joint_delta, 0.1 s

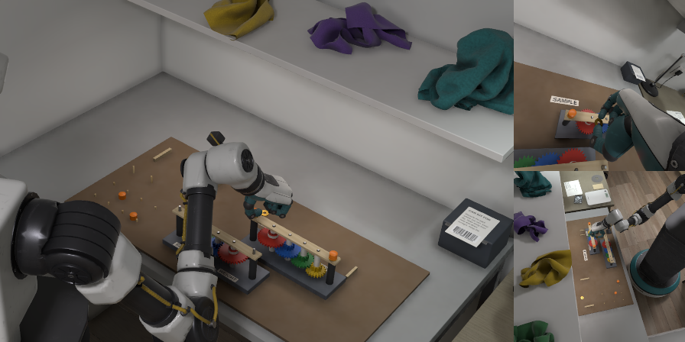R joints 22 23 106 -3 -97 53, 504 -411 132, 10 7 -99, 58 -81 0, 5, tips 18 32 106, 18 60 108, 6 45 63, -10 43 56, -22 42 51. Torso joints 308. Base. Camera -861 -511 1263, 80 7 -60, 13 -99 5

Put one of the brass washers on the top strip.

R424533594524466543495t500502498i500496498m500500500r500499500l501499501 B500500500
